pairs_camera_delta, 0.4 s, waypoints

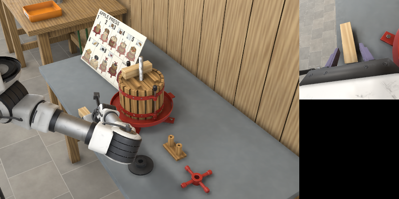R -257 89 1547, -42 17 89, 82 -34 45, 60. Base. Camera 1048, 0 -79 -61

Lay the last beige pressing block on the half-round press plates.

position x=+0 y=+0 z=+0 rotation rx=+0.0 ry=+0.0 rz=+0.0 grip=-60
